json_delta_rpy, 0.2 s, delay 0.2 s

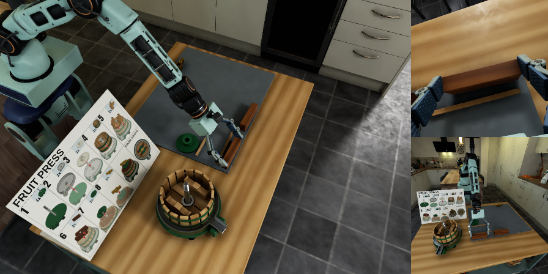R 772 73 929, 65 -2 -76, -3 -100 0, 115. Base. Camera 948 -500 1867, -25 51 -82, 90 43 0

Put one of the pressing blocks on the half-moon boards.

{"arm": {"position": {"x": -0.4, "y": -3.6, "z": 18.2}, "grip": 0.76}}
